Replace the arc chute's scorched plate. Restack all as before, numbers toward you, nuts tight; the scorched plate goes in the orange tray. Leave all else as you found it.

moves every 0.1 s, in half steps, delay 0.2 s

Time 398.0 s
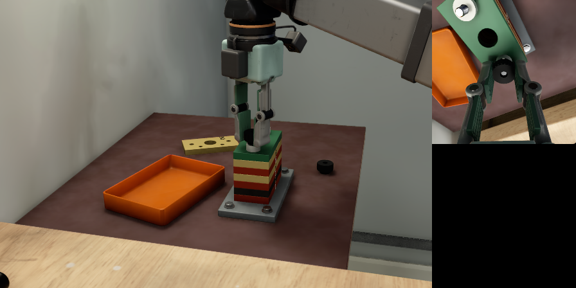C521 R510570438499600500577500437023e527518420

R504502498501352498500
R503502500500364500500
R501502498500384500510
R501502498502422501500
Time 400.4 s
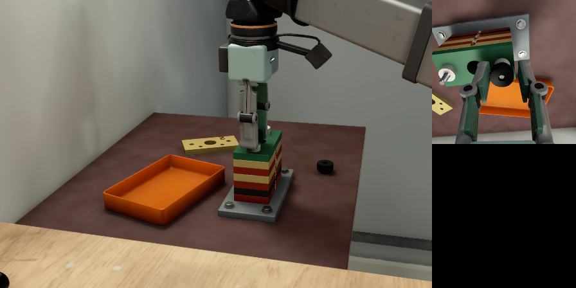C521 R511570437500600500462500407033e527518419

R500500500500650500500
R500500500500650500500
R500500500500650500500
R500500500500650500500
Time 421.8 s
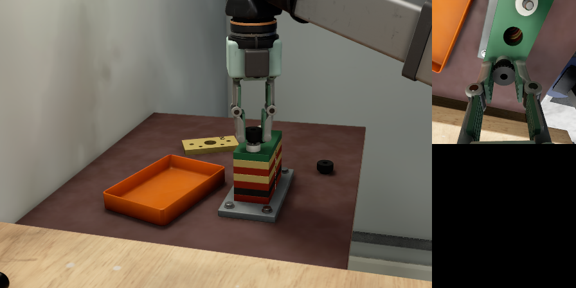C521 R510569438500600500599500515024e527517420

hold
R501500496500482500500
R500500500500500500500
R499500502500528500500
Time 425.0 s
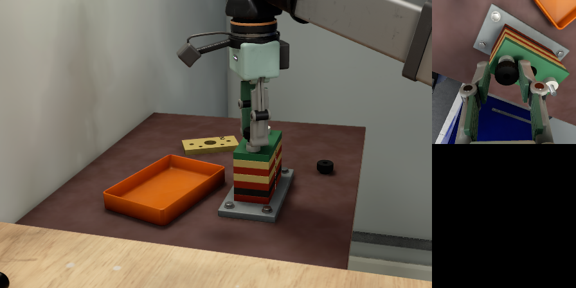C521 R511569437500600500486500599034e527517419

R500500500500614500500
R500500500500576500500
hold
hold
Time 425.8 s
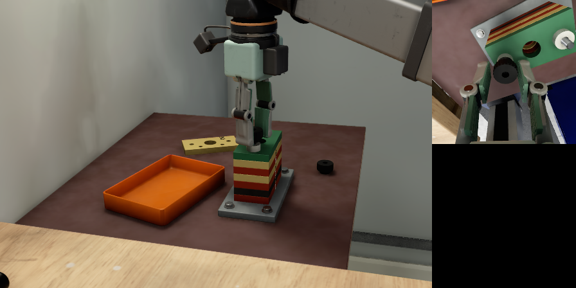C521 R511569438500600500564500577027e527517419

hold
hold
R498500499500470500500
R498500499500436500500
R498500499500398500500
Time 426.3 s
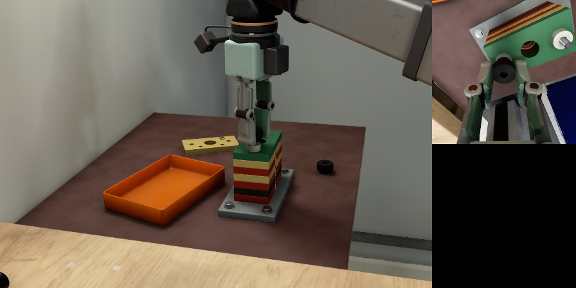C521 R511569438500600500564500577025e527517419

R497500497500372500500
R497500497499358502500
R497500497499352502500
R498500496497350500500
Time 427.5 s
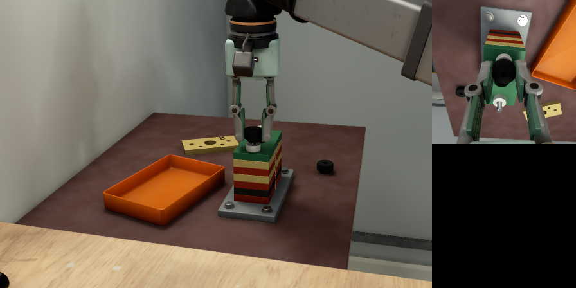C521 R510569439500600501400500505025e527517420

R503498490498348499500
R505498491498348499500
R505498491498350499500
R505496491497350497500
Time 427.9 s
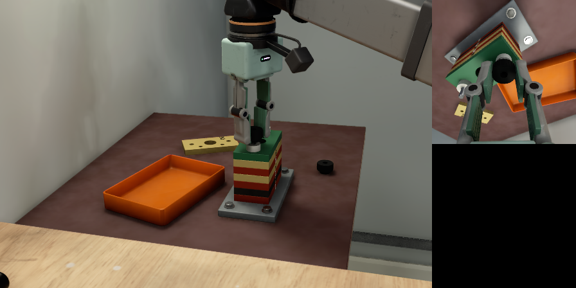C521 R510569439499600501423500437025e527517419

R506496492498350496500
R505496494500348497500
R507498495498348499500
R507498495498348499500
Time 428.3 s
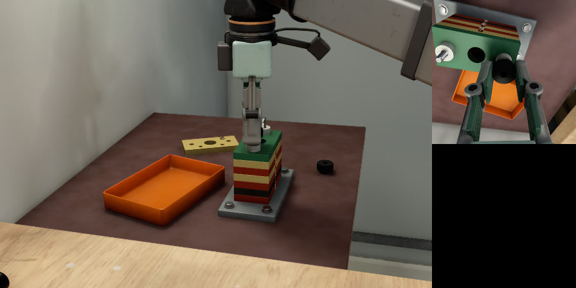C521 R510568438499600500495500400025e527517419

R505498497498350499500
R505498497501350498500
R504498498501350498500
R504498498500350500500
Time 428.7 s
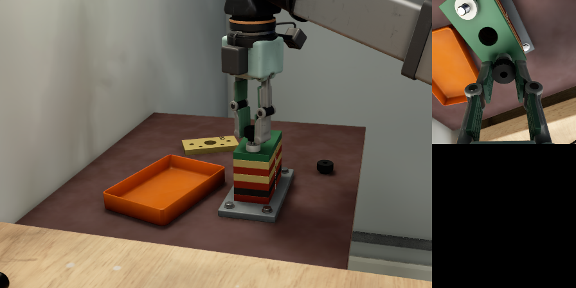C521 R510568438500600500578500437025e527517419

R503498500500352500500
R502500501500366500500
R500500500500386500500
R500500500500424500500
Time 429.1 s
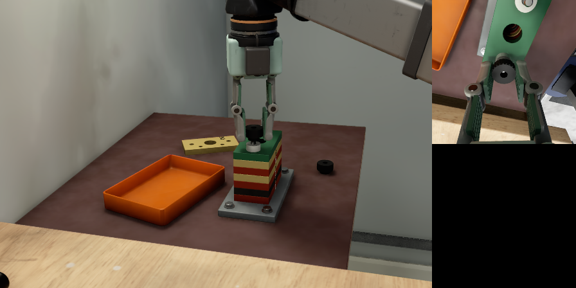C521 R511568438500600500599500515025e527517419

R500500500500458500500
hold
hold
hold
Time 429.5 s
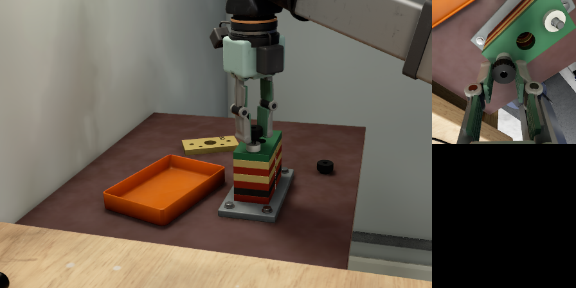C521 R511568437500600500584500554025e527517419

hold
R500480500
R498460499
R495442493500502500500
R487440484500504500500
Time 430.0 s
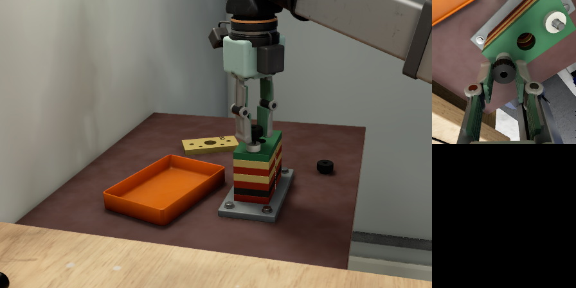C521 R511568437500600500583500555025e527516419

R470462462500506500500
R455488442500510500500
R445528428500512500500
R444558427500514500500
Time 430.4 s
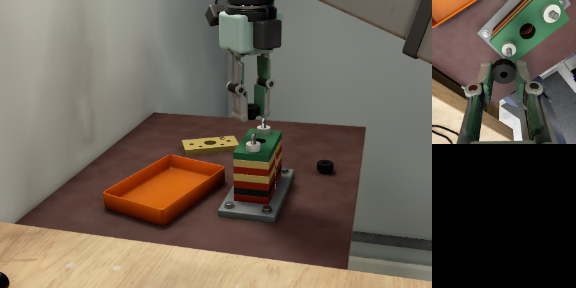C521 R509559435500600500584500554025e525509417

R449588434500516500500
R455606444500516500500
R462620452500516500500
R467620459499516502500
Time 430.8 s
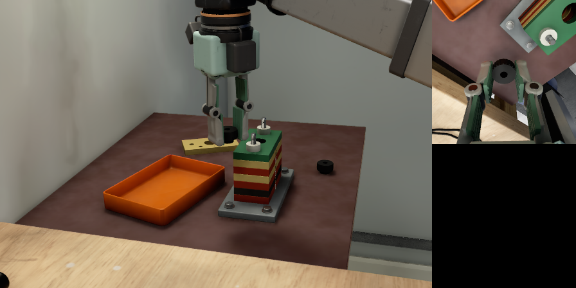C521 R500566424500600500588500547025e518515407

R474610465499512502500
R484592476499510502500
R490560487
R495530493
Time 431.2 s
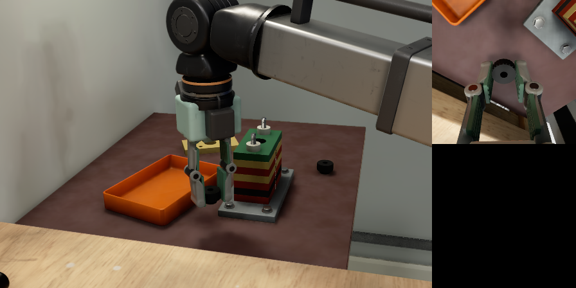C521 R494585417500600500592500539025e513532401

hold
hold
hold
R500510500
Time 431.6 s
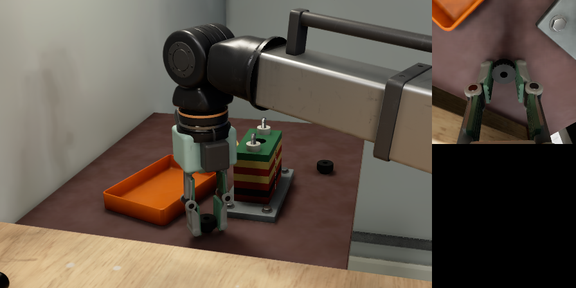C521 R493592415500600500593500537025e512538399

R500518500
R500520500
R500516500
hold
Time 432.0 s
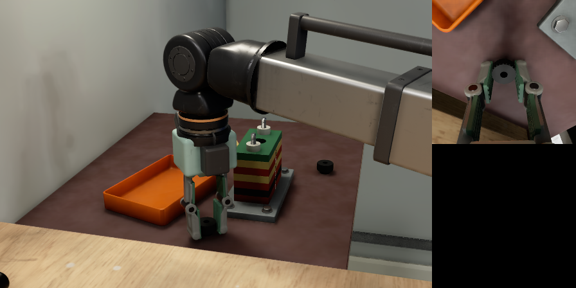C521 R493594415500600500593500537025e512539399

R500506500501500498516
hold
hold
hold
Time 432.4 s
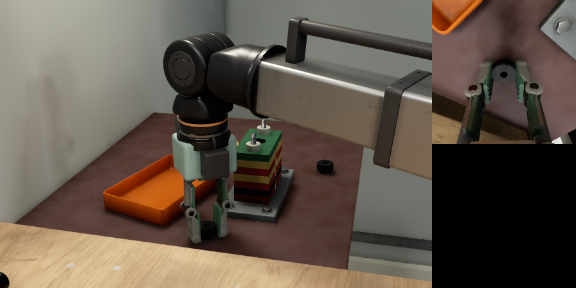C521 R493595415500600500593500537025e512540399

hold
hold
hold
hold
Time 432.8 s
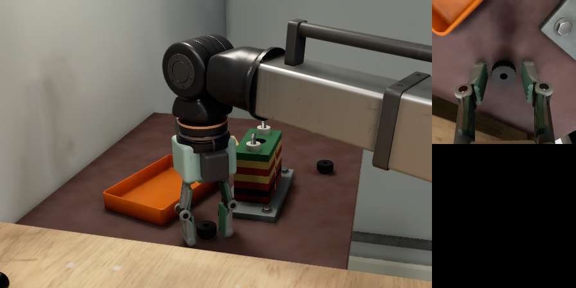C521 R493596415500600500593500537041e512541399

R500472500
R502442501500502500500
R505408507500508500500
R510388516500518500534
R517378527500530500500
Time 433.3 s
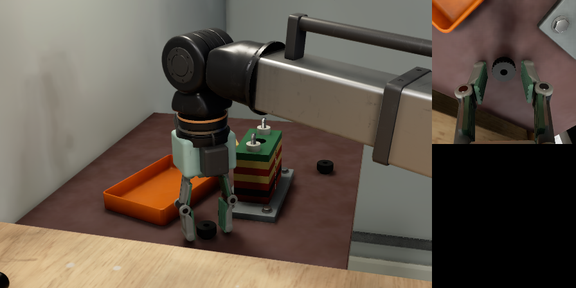C521 R493592415500600500593500537041e512538399

R523376538500538500500
R532388553500546500500
R541404566500548500500
R552434585500550500500
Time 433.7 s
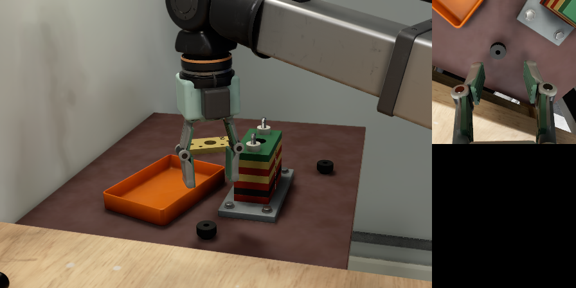C521 R495573418500600500597500524057e514522402

R561460598500550500500
R565486606500550500500
R565504604500546500500
R553530583500536500500
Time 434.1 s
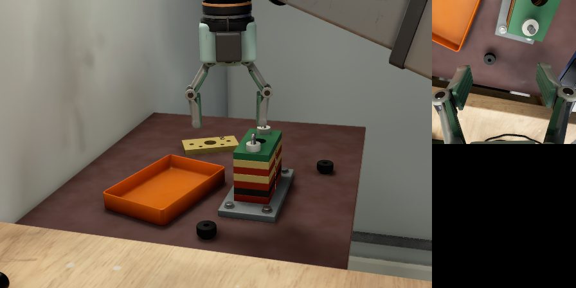C521 R503561431500600500600500497075e520510414

R540556562500526500500
R522578536500516500500
R511588517
R503574505
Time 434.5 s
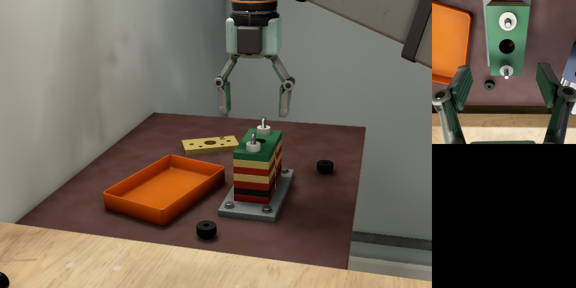C521 R512564445500600500597500474075e528513427

R500554500
R500530500
hold
hold
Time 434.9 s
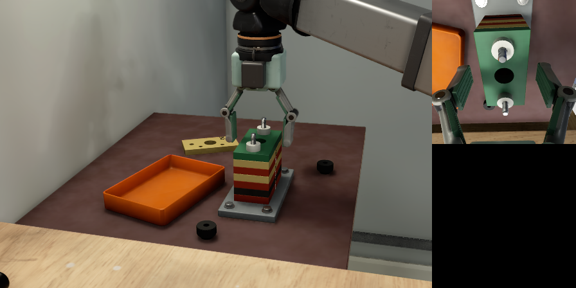C521 R513576448500600500596500471075e529524429

hold
hold
R500500500500500500464
hold
hold
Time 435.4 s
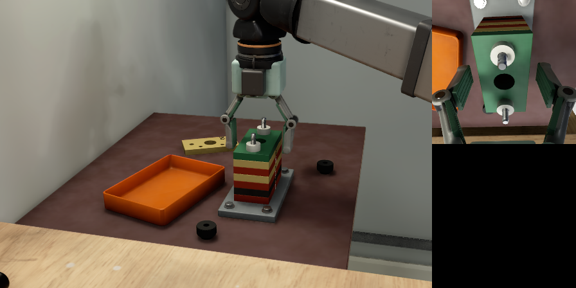C521 R513578448500600500596500471075e529525428

hold
hold
hold
hold
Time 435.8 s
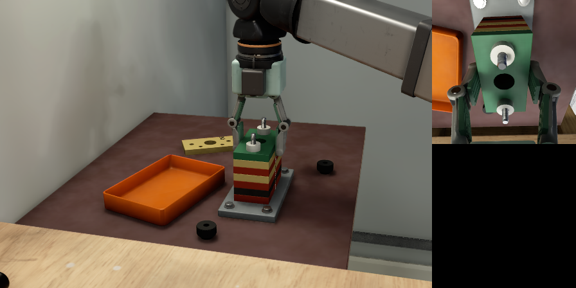C521 R513578448500600500596500471053e529525428

hold
R500480500
R500458500
R500430500
R500412500
R502408507
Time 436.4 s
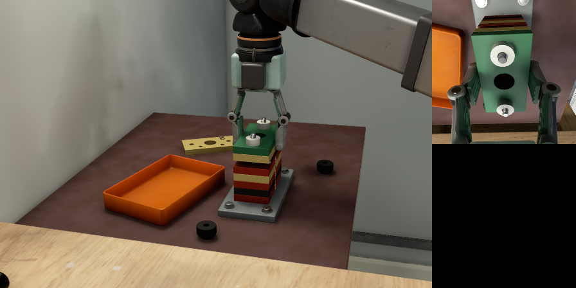C521 R513574448500600500596500471052e529523428

R507412516
R515436544
R525462573
R533488604
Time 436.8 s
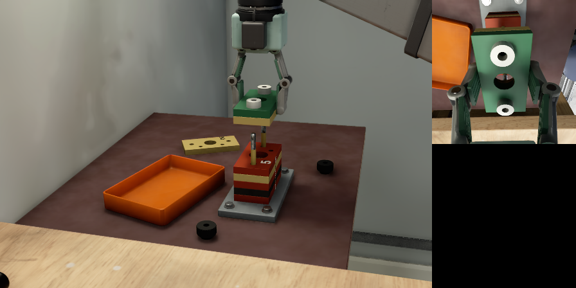C521 R514560449500600500596500471052e529511430

R538508620
R539532621
R536554613
R530582595
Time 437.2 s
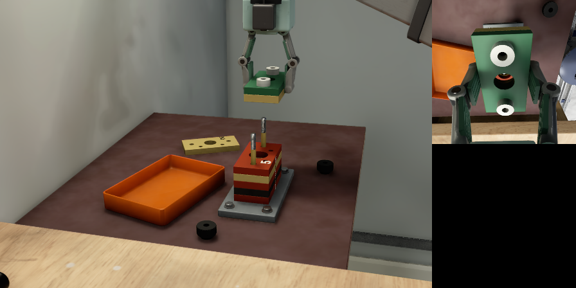C521 R519558465500600499596500471052e532507443

R527604580
R523618566
R521622559
R516612547
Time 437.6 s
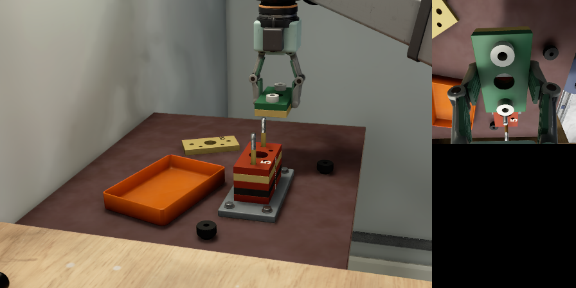C521 R524572481500600499596500471052e536517459

R511596533
R507562519
hold
hold
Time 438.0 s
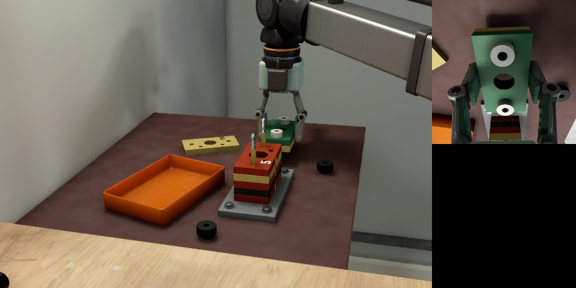C521 R526590488500600500596500471052e539534466

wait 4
R498498499
hold
hold
hold
R500508500
R500516500
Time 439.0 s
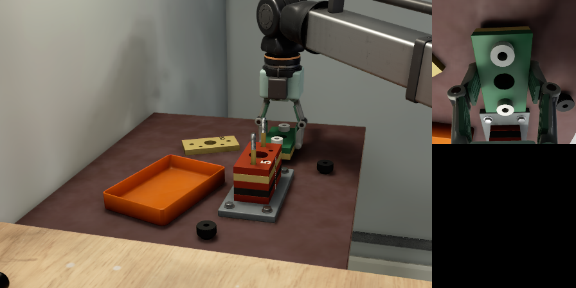C521 R526592489500600500596500471052e539537467

R500518500
R500514500
hold
R500504500500500500515
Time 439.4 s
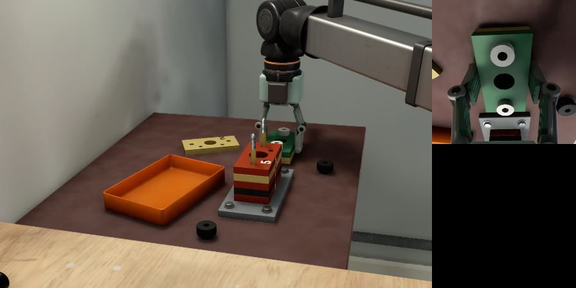C521 R526594489500600500596500471052e539539467

hold
hold
hold
hold
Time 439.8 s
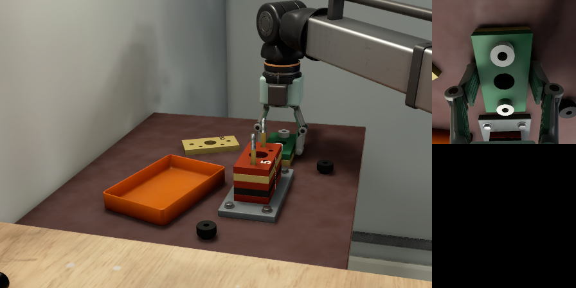C521 R526595489500600500596500471057e539540467

hold
R500472497
R498440493
R494408479
R488392461500500500508
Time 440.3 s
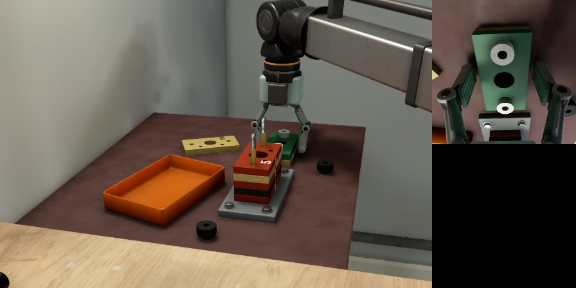C521 R526595489500600500596500471068e539539467

R480390436
R473394414
R467402399
R465414392
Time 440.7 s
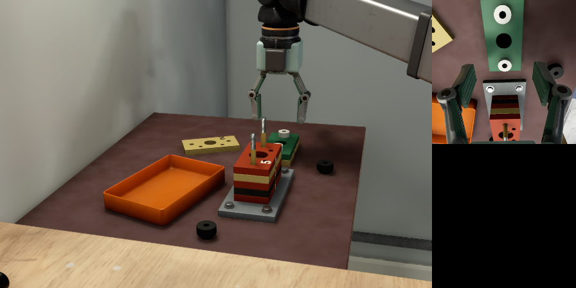C521 R524576482500600500596500471071e537525462

R464434384
R461456379
R464490384
R467522399
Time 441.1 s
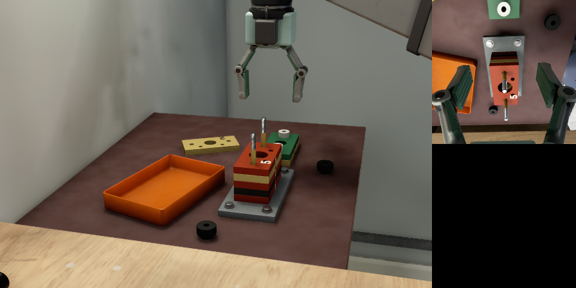C521 R519563464500600500596500471076e533513446

R478562430
R485592459
R494608482
R498608493
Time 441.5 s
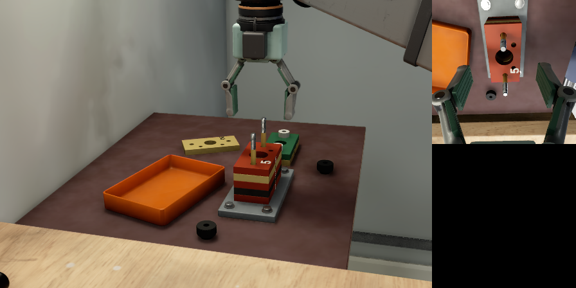C521 R513567449500600500596500471076e529514431

R500588497
R501562498
R500534500
hold
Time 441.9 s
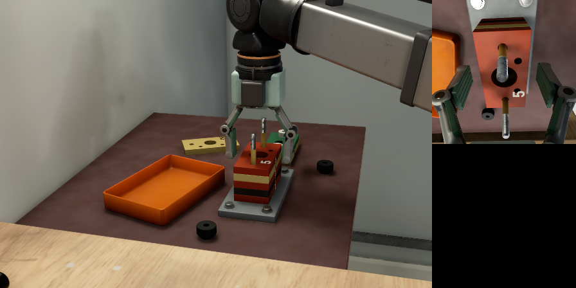C521 R513584447500600500596500471076e529529428

hold
R500502500500500500464
hold
hold
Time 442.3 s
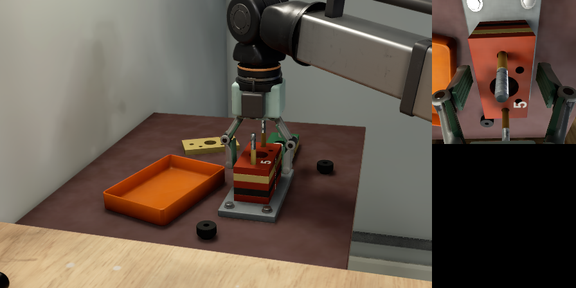C521 R513586447500600500596500471076e529533428

hold
hold
hold
hold
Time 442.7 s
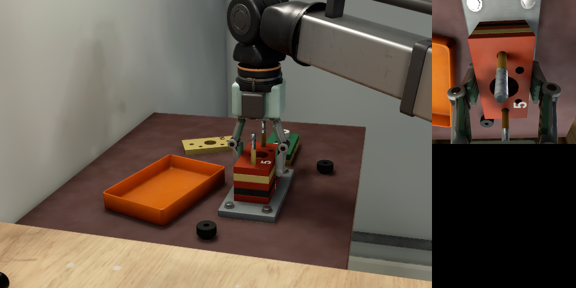C521 R513586447500600500596500471053e529533428

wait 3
R500502500
hold
hold
R500482500
R500458500
R500430500
R500410500
R500400500
R499396502
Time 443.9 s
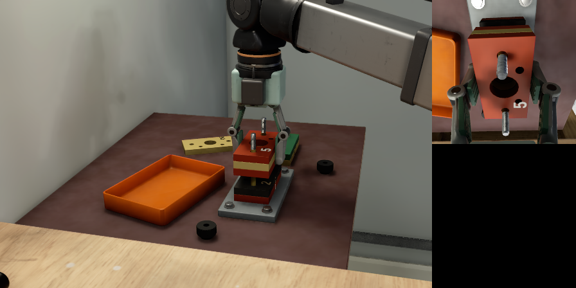C521 R513581447500600500596500471053e529528428

R496402505
R488412511
R466440529
R440470546
